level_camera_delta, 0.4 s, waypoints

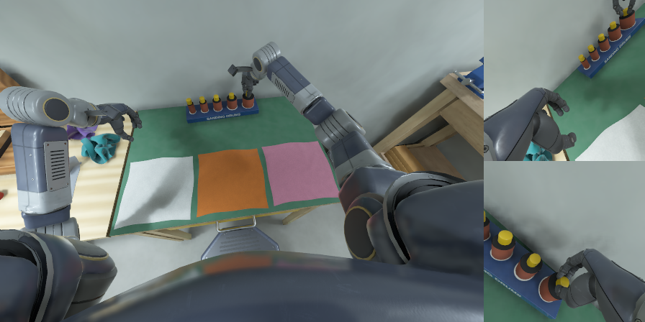R 28 480 617, -1 100 1, -28 -1 96, 10, tips 17 35 124, 24 58 124, 6 62 124, -10 43 56, -22 41 51. L -363 423 350, 0 100 0, -3 0 -100, 40, tips 15 -19 124, 24 -74 126, 6 -74 125, -10 -40 66, -21 -39 60. Base. Head -8 61. Camera 1394, 0 87 49, 100 0 0

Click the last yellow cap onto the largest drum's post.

R500498500499500500490t499522491i497490497m500487495r500499500l500500500 L500500500500500500501t500500500i500500500r500500500l500500500 B500500500
